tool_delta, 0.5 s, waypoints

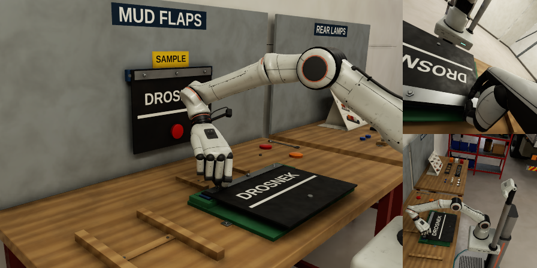R 52 415 1045, 0 100 1, 38 1 -93, 0, tips 25 52 155, 26 80 157, 9 64 89, -15 61 80, -32 59 73. Base. Camera 460, 0 23 97, 100 -1 0

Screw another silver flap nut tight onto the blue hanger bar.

R499501501501499450501t500499500i500501500m500500501r500500500l501500501 B500500500
